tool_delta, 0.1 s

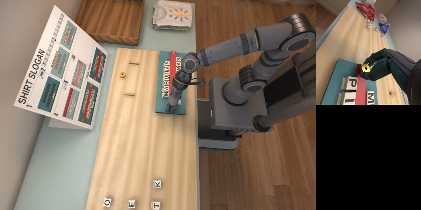R 107 676 268, 0 100 0, -52 0 -86, 21, tips 12 22 105, 20 55 106, 6 55 106. Base. Camera 739, 6 93 37, 100 -7 0

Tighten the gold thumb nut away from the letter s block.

R501499500500500553485t502509498i499496498m500495499 B500500500
